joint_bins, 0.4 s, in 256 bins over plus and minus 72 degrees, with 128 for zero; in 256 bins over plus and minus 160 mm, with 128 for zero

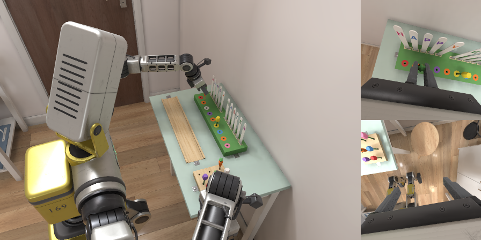R joints -12 114 35 128 122 -92 48, 298 -286 261, 0 0 -100, 0 -100 0, 110. L joints 80 59 -78 80 74 -64 19, 597 375 122, 49 -2 -87, -7 -100 -1, 15. Torso joints 350. Base. Camera 114 -502 947, 26 64 -72, 93 -37 1

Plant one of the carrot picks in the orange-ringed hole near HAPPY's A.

128 128 128 128 128 128 128 255 127 128 129 124 129 129 124 0 128 128 128 128
